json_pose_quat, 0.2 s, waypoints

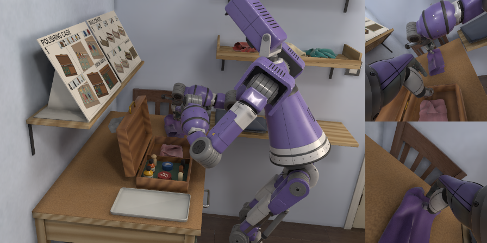R 590 -256 42, 0 -1 -100, 39 -92 1, 0, tips 15 40 122, 16 57 123, 7 45 63, -10 43 56. L 432 10 132, 14 -15 -98, -65 73 -20, 24, tips 15 -20 124, 15 -74 126, 6 -44 74, -10 -40 66. Base. Camera -147 1474 826, 34 -85 -39, -92 -39 5
{"right": {"position": [0.590, -0.256, 0.042], "rotation": [0.004, 0.980, 0.201, 0.000], "gripper": 0.000, "thumb": [0.015, 0.040, 0.122], "index": [0.016, 0.057, 0.123], "middle": [0.007, 0.045, 0.063], "ring": [-0.010, 0.043, 0.056]}, "left": {"position": [0.432, 0.010, 0.132], "rotation": [0.038, -0.355, 0.929, -0.095], "gripper": 0.024, "thumb": [0.015, -0.020, 0.124], "index": [0.015, -0.074, 0.126], "middle": [0.006, -0.044, 0.074], "ring": [-0.010, -0.040, 0.066]}, "base": [0.000, 0.000, 0.000]}

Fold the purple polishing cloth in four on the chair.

{"right": {"position": [0.587, -0.250, 0.059], "rotation": [0.016, 0.977, 0.210, 0.001], "thumb": [0.017, 0.054, 0.117], "index": [0.018, 0.044, 0.118], "ring": [-0.010, 0.042, 0.056]}, "left": {"ring": [-0.010, -0.041, 0.065]}}
